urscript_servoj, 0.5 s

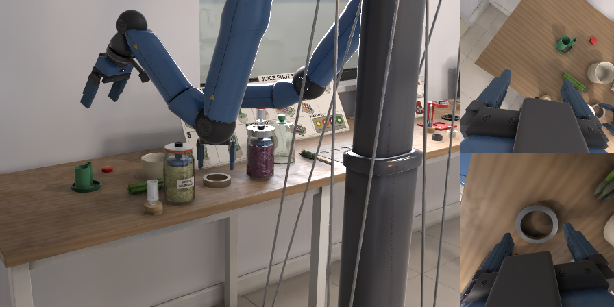R joints -25 28 56 0 -84 -110, 549 0 66, 0 0 -100, 71 70 0, 94. L joints 25 9 130 0 -107 0, 487 405 334, 48 22 -85, 43 -90 0, 94. Torso joints 815. Base. Camera -899 958 597, 79 -55 -27, -57 -82 0
servoj([-0.4295, 0.4964, 0.9718, 0.0019, -1.4718, -1.9228]) # right
rq_move(1) # right
servoj([0.4365, 0.1656, 2.2630, -0.0011, -1.8752, 0.0026]) # left
rq_move(0) # left
set_torso([0.815])
set_base([0.000, 0.000, 0.0000])

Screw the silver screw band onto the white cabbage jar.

servoj([-0.4279, 0.5395, 0.7827, 0.0019, -1.3254, -1.9233]) # right
set_base([0.000, 0.000, -0.0004])
